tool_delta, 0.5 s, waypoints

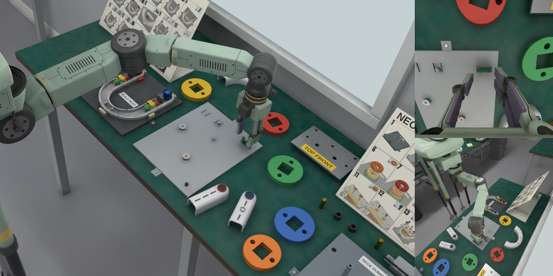R 223 1036 1005, -1 100 0, 68 0 -73, 44. Base. Camera 1093, 7 73 68, 99 -10 0

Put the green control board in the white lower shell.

R501500518499505499500 B500500500
